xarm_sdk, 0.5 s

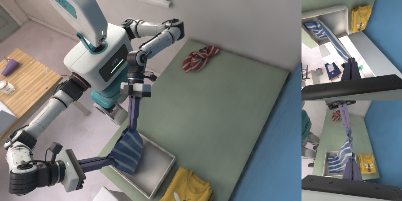R 459 -380 369, 26 57 -78, 96 -20 18, 3. L 455 -226 374, 33 -78 -54, 92 12 38, 3. Base. Camera 770 -321 1004, -43 30 -85, 80 57 -20
right.set_servo_cartesian([458.9, -379.8, 368.6, 167.1, -37.0, 86.2])
right.set_gripper_position(17)
left.set_servo_cartesian([454.6, -225.9, 374.4, 144.4, 48.7, 69.3])
left.set_gripper_position(17)
base.move(0.0, 0.0, 0.0)

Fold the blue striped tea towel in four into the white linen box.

right.set_servo_cartesian([516.0, -381.5, 318.5, 162.1, -36.0, 88.1])
right.set_gripper_position(0)
left.set_servo_cartesian([510.8, -226.5, 323.7, 138.9, 45.3, 67.4])
left.set_gripper_position(35)
base.move(-0.2, -0.1, 0.0)
